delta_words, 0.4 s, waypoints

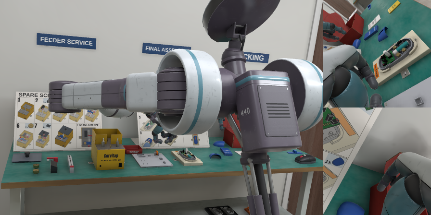R 391 440 1899, 20 98 -3, 14 0 99, 40, tips 21 16 153, 21 100 155, 9 54 93. L 51 488 1603, -6 97 24, -90 5 -44, 3, tips 24 -41 133, 27 -75 136, 9 -54 93. Base. Camera 563, 2 19 98, 100 -9 0

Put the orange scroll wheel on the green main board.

R down 1 open 1t500501500i500499500m500500499 L left 31 down 13 tipaway 1 tipleft 1 close 1t500500500i500500500m500500500 B500500500
